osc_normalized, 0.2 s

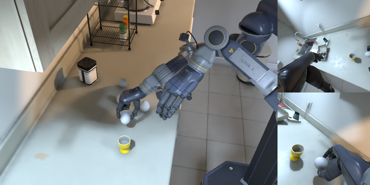R 604 -349 81, 30 4 -95, 88 -40 26, 24, tips 15 20 124, 15 73 125, 6 45 63, -10 42 56, -22 42 51. L 566 -101 331, 0 0 -100, -100 0 0, 96, tips 15 12 123, 21 -106 124, 4 -106 125, -13 -107 122, -28 -104 102. Camera 1012 372 952, -41 -62 -67, -84 55 0

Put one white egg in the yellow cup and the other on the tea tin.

[0.041, 0.067, 0.029, -0.183, 0.012, 0.119, 0.82, 0.000, 0.000, 0.000, 0.000, 0.000, 0.000, 0.000, 0.000, 0.000, 0.000, 0.000, 0.000, 0.000, 0.000, 0.000, 0.000, 0.000, 0.000, 0.000, 0.000, 0.000, -1.00, 0.000, 0.000, 0.000, 0.000, 0.000, 0.000, 0.000, 0.000, 0.000, 0.000, 0.000, 0.000, 0.000, 0.000, 0.000]
